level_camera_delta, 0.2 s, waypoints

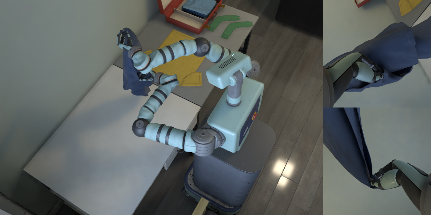R -238 1143 1107, 0 -31 95, -97 24 7, 0, tips 14 36 104, 18 45 106, 2 40 103. L -203 1464 1068, -90 43 -10, 16 12 -98, 0, tips 12 -35 104, 18 -39 104, 3 -38 105. Base. Camera 1955, -5 86 51, 100 6 0

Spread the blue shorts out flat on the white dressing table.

R501501500498499502500t504531481i497474486m502493496 L498500495t505468481i497520488m502511493 B500500500
